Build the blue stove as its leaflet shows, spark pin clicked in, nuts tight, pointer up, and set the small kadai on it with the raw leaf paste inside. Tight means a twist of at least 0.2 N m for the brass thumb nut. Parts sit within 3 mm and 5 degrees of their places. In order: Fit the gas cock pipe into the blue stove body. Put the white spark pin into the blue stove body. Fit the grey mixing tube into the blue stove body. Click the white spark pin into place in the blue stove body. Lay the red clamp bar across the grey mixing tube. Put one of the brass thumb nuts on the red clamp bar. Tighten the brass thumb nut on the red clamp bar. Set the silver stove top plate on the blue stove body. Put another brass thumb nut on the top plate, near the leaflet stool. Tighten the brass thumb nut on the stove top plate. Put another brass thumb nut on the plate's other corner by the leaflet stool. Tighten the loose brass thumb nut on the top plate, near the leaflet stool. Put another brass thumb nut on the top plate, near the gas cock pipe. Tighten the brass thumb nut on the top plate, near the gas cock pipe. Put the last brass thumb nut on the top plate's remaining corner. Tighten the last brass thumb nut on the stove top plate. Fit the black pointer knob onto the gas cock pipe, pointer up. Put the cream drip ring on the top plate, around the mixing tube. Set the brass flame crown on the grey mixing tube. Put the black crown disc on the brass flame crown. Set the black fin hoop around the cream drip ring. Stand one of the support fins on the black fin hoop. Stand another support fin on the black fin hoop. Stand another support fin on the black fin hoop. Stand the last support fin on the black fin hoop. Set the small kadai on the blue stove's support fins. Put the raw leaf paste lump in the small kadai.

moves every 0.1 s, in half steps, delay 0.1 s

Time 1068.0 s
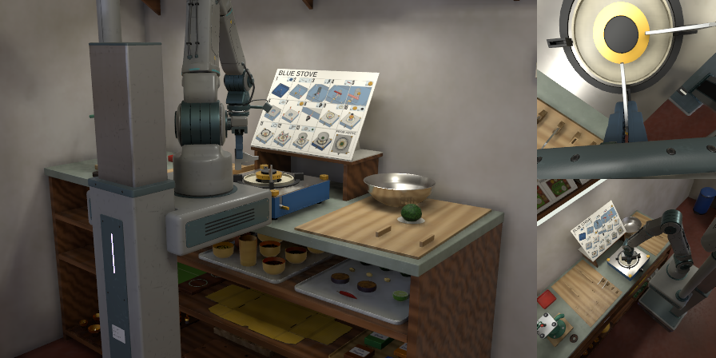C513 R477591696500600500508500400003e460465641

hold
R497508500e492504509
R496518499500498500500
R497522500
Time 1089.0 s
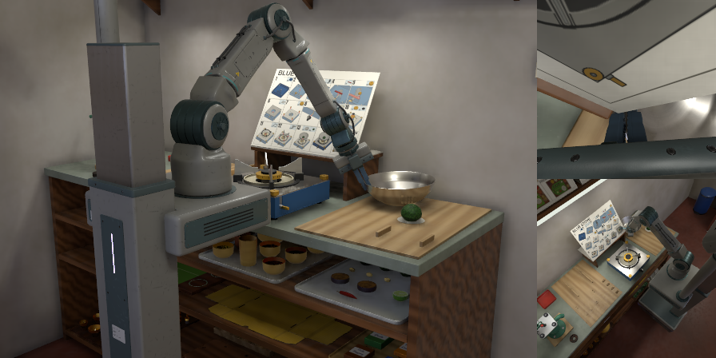C513 R576614693547588506588453499003e501493665

R500496489
R490480496
R476462502
R469448504
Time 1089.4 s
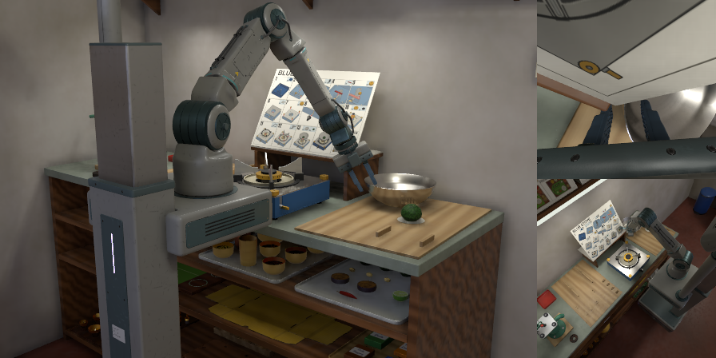C513 R576611691548588500588452498036e497493667

R465442502
R468442502
R479464499
hold
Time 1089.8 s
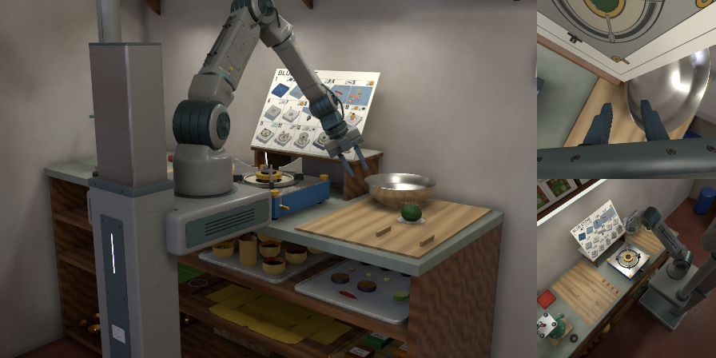C513 R568600692549587499587451498036e489484663

R501500499
hold
R504500496503502503500
R521504481512518514500
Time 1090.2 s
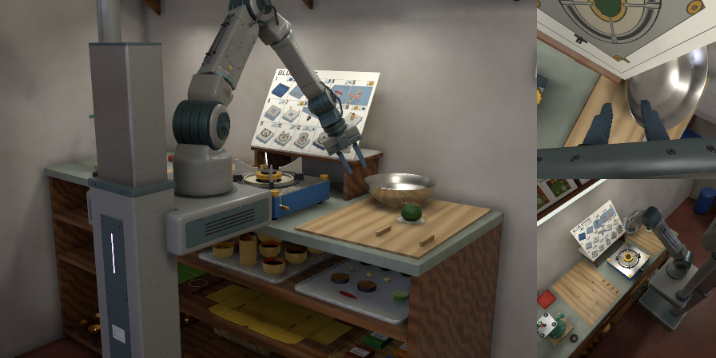C513 R568599692549587499587451498036e488483662

R540506464520538525500
R556506451528550535500
R560506449532556539500
R564504448535560542500
